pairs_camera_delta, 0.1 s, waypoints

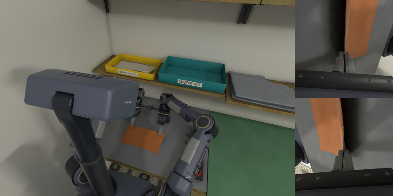R 81 222 977, -17 97 18, 28 -13 95, 2. L -98 182 1023, -17 97 18, -28 13 -95, 2. Base. Camera 819, 1 -78 -62

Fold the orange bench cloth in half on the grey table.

R: position x=+9 y=-4 z=+31 rotation rx=-2.9 ry=-0.8 rz=+0.9 grip=-1 | L: position x=+9 y=-4 z=+30 rotation rx=-3.2 ry=-0.6 rz=+0.6 grip=-1 | base forward=+0 left=+0 turn_left=+0.0
